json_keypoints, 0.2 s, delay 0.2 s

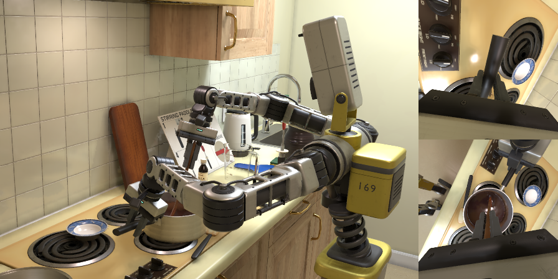R 428 200 236, 5 32 -95, 68 68 27, 9. L 465 402 92, 41 4 -91, 91 2 42, 23. Base. Camera -375 1341 673, 52 -81 -25, -83 -55 4
{"right": {"points": [421.7, 162.3, 349.6, 418.1, 190.6, 232.1, 437.7, 210.1, 239.7]}, "left": {"points": [415.6, 397.3, 201.6, 484.9, 402.6, 101.4, 445.8, 401.8, 83.6]}, "base": [0.0, 0.0, 0.000]}

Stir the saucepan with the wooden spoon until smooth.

{"right": {"points": [453.0, 129.7, 350.0, 461.7, 154.5, 232.5, 475.3, 168.0, 238.1]}, "left": {"points": [415.9, 397.3, 201.4, 482.6, 402.7, 100.1, 448.7, 401.8, 84.6]}, "base": [-0.1, 0.0, 0.000]}
